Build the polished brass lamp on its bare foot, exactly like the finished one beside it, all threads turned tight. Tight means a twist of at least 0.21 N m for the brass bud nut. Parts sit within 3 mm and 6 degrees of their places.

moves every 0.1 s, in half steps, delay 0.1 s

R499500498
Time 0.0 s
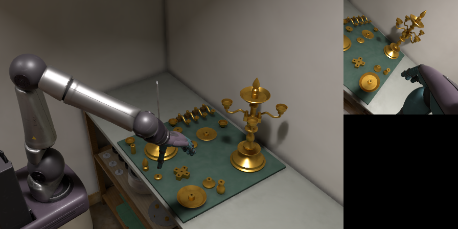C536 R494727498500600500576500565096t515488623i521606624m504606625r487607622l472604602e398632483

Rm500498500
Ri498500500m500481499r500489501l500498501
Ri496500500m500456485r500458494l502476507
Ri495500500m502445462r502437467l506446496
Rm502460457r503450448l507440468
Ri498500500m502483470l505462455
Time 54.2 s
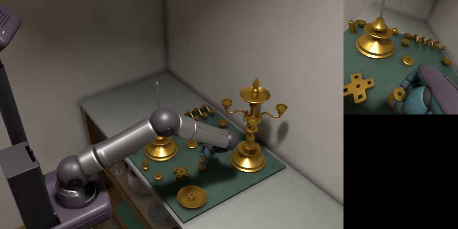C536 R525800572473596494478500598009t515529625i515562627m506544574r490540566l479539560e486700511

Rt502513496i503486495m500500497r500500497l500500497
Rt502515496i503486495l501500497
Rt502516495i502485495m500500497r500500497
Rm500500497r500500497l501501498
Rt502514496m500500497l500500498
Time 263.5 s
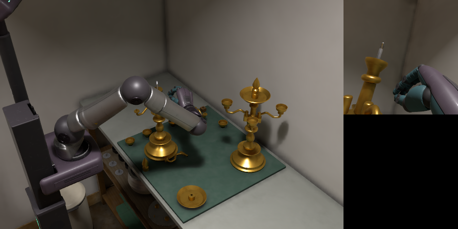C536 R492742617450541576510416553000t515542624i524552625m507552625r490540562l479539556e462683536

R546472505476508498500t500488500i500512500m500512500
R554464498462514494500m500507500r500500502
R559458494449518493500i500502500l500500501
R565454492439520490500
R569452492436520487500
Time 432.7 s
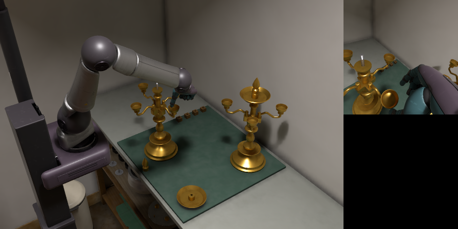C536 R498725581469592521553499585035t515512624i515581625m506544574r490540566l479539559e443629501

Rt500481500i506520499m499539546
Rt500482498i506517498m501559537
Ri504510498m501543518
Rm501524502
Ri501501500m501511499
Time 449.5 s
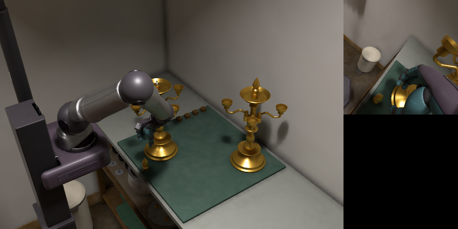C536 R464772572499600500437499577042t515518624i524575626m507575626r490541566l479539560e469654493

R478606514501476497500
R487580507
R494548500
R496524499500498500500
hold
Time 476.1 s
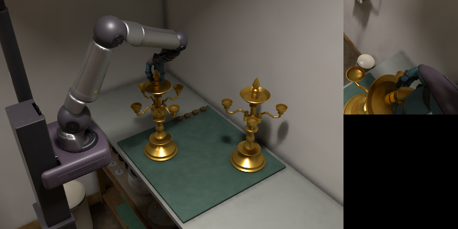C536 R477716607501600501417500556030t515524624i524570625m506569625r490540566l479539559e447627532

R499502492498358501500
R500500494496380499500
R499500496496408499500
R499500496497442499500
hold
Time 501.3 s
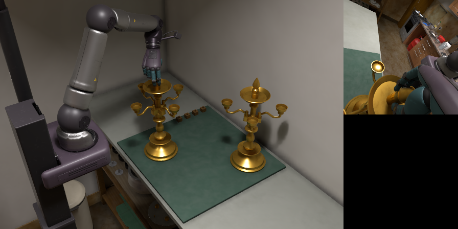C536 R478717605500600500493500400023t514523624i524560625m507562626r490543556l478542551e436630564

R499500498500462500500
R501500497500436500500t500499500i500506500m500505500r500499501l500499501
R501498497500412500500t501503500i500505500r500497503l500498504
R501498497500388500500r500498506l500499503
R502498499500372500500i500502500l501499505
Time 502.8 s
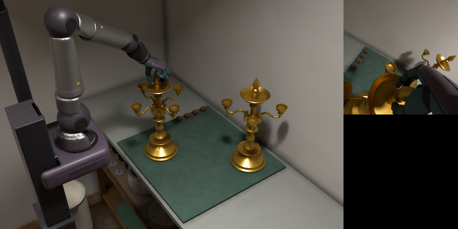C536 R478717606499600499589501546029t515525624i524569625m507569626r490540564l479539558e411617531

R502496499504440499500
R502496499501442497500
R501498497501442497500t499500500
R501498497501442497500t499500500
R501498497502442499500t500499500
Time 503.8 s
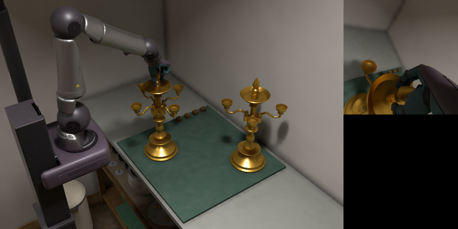C536 R478717607500600498526501596030t514524624i524569625m507569626r490540564l479539558e417618530

R497496499503364501500r500500502
R497498497503358501500
R498500494501356502500
R497500492500358500500t500501500
R497500492498358501500
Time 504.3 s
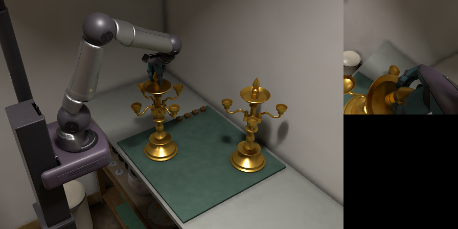C536 R477716607500600500440500580030t515524624i524569625m507569626r490540566l479539559e440624530

R497500492498356501500
R499502492498356501500
R500502494497356499500
R500502494497358499500
R500500494497358497500
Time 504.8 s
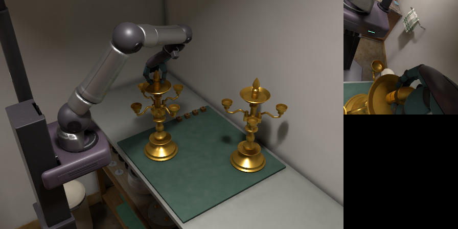C536 R477717606500600502400500495030t515524625i524569625m507569626r490540566l479539559e460635538

R501500496497364497500
R501500496497384497500
R499500498497412499500
R501498496497446499500
R499498498497474499500
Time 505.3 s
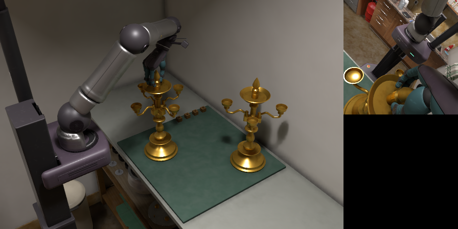C536 R477717606499600501436500423030t515524625i524569625m507569626r490540566l479539559e464642549

hold
hold
hold
R499500496t500506500i500496500m500494500
R498500494
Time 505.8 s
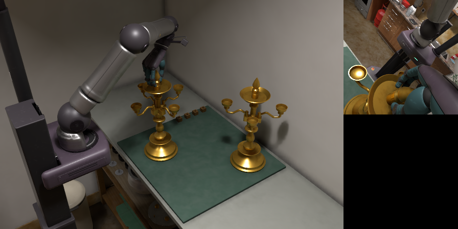C536 R477717606500600500439500421030t515524625i524569625m507569626r490540566l479539559e464642550

Rt500501500i500496500m500494500
Ri500496500m500494499
Ri500496500m500494499
Ri500496500m500499499
Ri500495500
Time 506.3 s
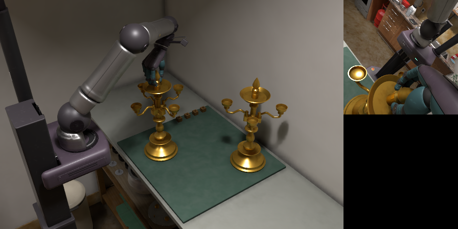C536 R477717605500600500439500421023t515524625i524562625m507561626r490540566l479539559e464642550

Ri500495500
R499498498500506500500i499495500
R499498498500518500500t501510498i499498499m499497499
R499498498500540500500t502522494i498493497m499492497r500501498l500500498
R497500499500564500500t503532489i497487494m499487494r500500497l501500497
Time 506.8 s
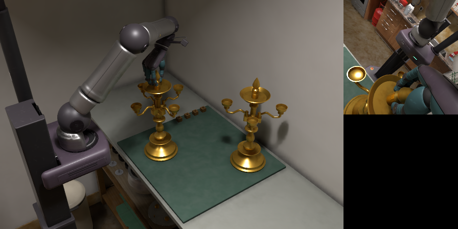C536 R477717605500600500435500424020t515525625i524559626m506562625r490540566l479539559e464642550

R497498499500592500500t504532488i497485494m499485493r500500497
R496498499500612500500i497484494m499484493r500500497l501501497
R496498499502624499500t504531488i497485494r500500497
R496498501502630499500r500500497l500500498
R498498501502632499500r500500497l500500498
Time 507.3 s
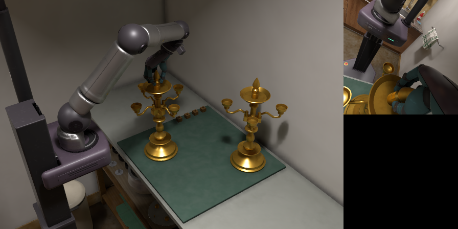C536 R477717606501600500402501480017t514527624i524558625m506561625r490540561l479540555e463639543

R501498502502630499500
R501498502502612499500r500501497l500501498
R503498501502590499500
R503498501502556499500
R503498501500530500500r499501499l500501499
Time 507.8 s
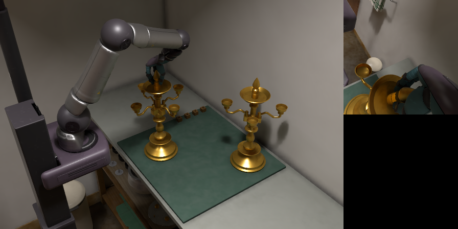C536 R477717606500600499416501554017t512528624i524558625m506562625r490541557l478541552e453630533

hold
hold
Rt508531489m500483492r500502499
R502498499502500499500
hold
hold
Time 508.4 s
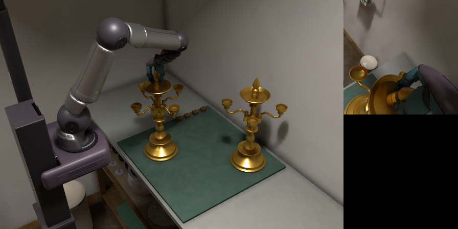C536 R477717606500600499421500561017t512528624i524558625m507562625r490543556l478542551e450628531

R502498499499508498500t509531488
R502498499499520498500
R502498499499534498500
R502498499501546497500
R504498501502552499500
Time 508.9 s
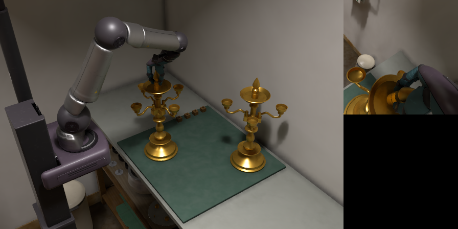C536 R477717606500600499426500568017t512528624i524558625m507563625r490543556l478542551e448627531

R504498501502552499500
R504498499500540500500t511531488i497485493m498482491
hold
R504498499499510498500
R502498499
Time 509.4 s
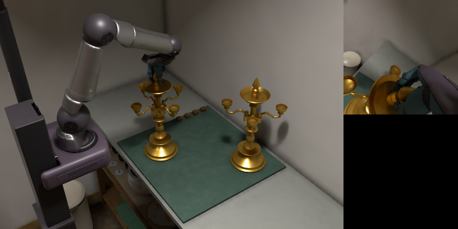C536 R477717606500600500450500586016t511529624i526557625m505562625r490543556l478542551e441624529

hold
Rt513530488i494484493m501483492
hold
R502498499501510497500
R502498499499522498500
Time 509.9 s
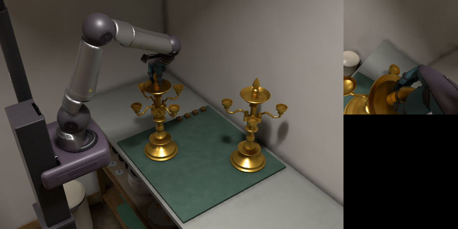C536 R477717606500600500451500587017t512529624i525559625m506562625r490543556l478542551e440624529

R502498499499540498500
R502498499500552500500
R503498497500546500500t513531488
hold
hold
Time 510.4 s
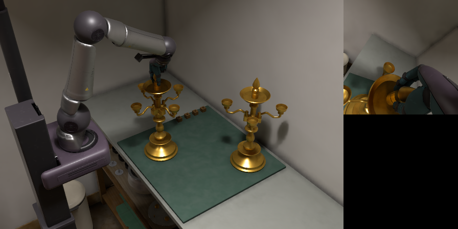C536 R477717607500600500473500596017t512528624i525559625m507562625r490543556l478542551e433621529

Rt514531488
hold
hold
R501498497499510498500t515531488i495482492
R502498499499520498500
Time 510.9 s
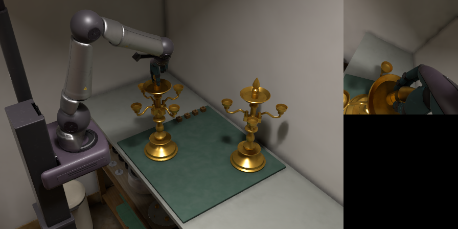C536 R477717607500600500478500598017t512528624i525559625m507562625r490543556l478542551e432621529

R503498497499534498500
R503498497499540498500
R503498497499534498500
Rt516531488i495481492m498482491
hold
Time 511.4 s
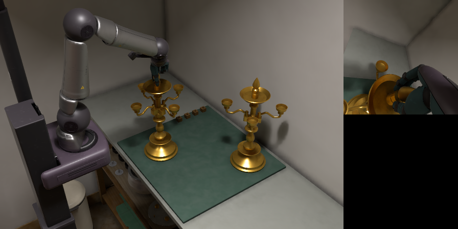C536 R477717607500600500497500600017t513528624i525559625m507562625r490543556l478542551e426619529

hold
hold
R506498498500510500500
R506498498500520500500
R506498498502534499500
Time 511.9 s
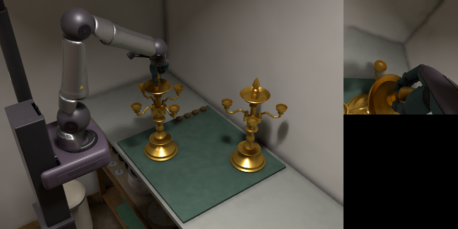C536 R477717607500600500501500600017t514528624i525559625m505561625r490543556l478542551e425619529

R506498498501542497500
R506498498501534497500
hold
hold
hold
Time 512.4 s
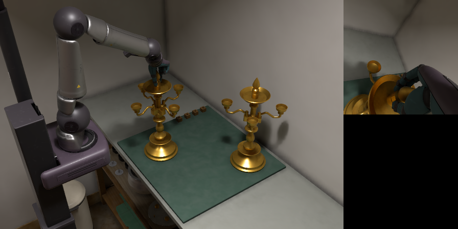C536 R477717607500600500521500598017t514527624i524559625m505561625r490543556l478542551e420618529

Rt499525490i496481491m501481491
R507496489t488514494i498488495m501487494
Rt488510496
Rt490510496i501491497m498489495
hold
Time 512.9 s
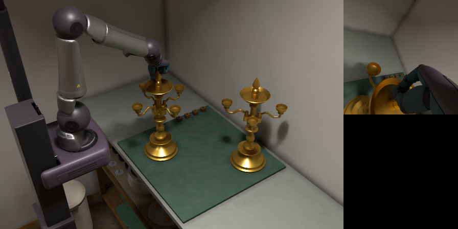C536 R477717608500600501523499597000t530549618i521550623m506556623r490543556l478542551e419618529

Rt493510496
Rt491502500i500498499m499494497r500499502l500499501
Rt490486505i502510501m500506500r500498505l500499503
Rt489474506i502516502m500513501r500496507l501498507
Rt488471506i502520502m500514501r500498507
Rt488476503i501515501m499510501
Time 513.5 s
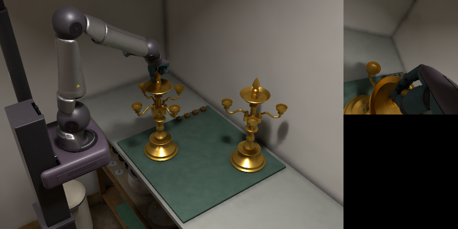C536 R477717607500600501524499597009t528538622i523560625m507565625r490541561l478540554e419618529

Rt489489500i500508500m499504500r500500502l500500502
Rt495500500i500502500r500500502l500500502
Rt499504500i500499500
Rt501504500
hold
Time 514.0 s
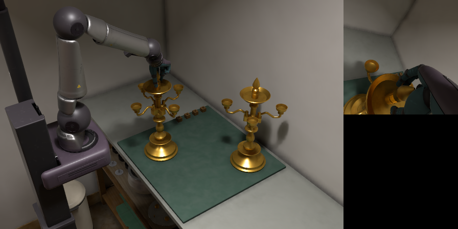C536 R478717607501600500523500597039t514519625i524573626m506573625r490540566l478539560e419618529

Rt501501500
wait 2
Rt500503500i500498500m500499500
R499498498500498500500t501511498i499494499m500495499r500500498l500500498
R499500498500496500500t500504499i500498500m500499500r500501500l501500500
R499500498500492500500t501511498i499494499m500495499r500501498l501500498
R499498498500480500500t501517495i499492498m500493498r500500497l501500497
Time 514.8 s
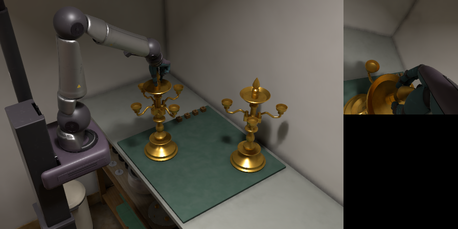C536 R478717607501600500522500598028t515526624i523568625m506570624r490540565l479539559e419618529

R497498499500462500500t501514496i499494498m500494498r500500497
R498498501500436500500t499496501i501505501m500503502r500500502l500500502
R496498501500410500500t499494501i501505501r500500502l500500502
R496498501498384501500t499494501i501505501r500500502
R497498497498364501500i500501500r500500501l500500501
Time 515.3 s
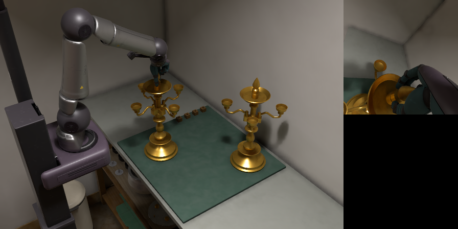C536 R478717607501600500493500600028t515526624i523569625m506568625r490540565l479539558e427619529

R498498494501354502500t500500501
R497500492501348502500t500501500i500499500r500500501
R497500492499346503500
R497500492498350501500
R500500494498374501500
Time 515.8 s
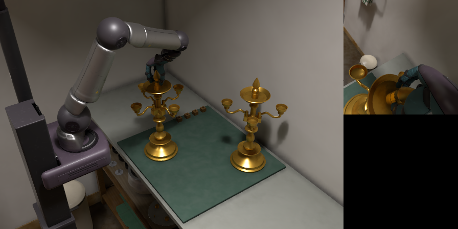C536 R477717606501600500414501551031t515524625i524570625m506569626r490540566l479539559e452630532

R500498494498402501500
R499498496498440501500
hold
hold
hold
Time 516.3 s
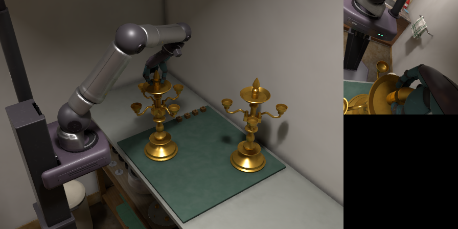C536 R477717606500600500400500490031t515524624i524569625m506569626r490540566l479539559e462637540

hold
Rt500505500i500495500m500494500
hold
R499500496500498500500t500505500i500495500m500494499
Rt500499500i500495500m500494500
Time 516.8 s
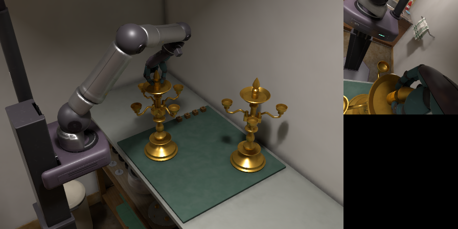C536 R477717606501600500401501489024t515526625i524565625m506565626r490540566l479539559e462638541

Ri500495500m500499500
Ri500495500
R499500498i500495500m500500499
R499500498500502500500t500507498i500498499m500495498
R499498498500508500500t501515497i499495498m500492497r500500497l500500498
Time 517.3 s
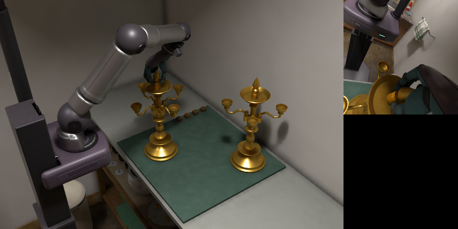C536 R477717606500600500401500488022t515525625i524560626m506564626r490540566l479539559e462638541

R499498498500520500500t501518495i498493497m499490496l501500497
R499498498500542500500t502520495i498491497m499489496r500500497
R498498501500558500500t503522493i498490496m499488495r500500497l501501497
R498498501502552499500t504525492i498489496m499486494r500500497
Rt506528490i497487495m499484493r500500497l500500498
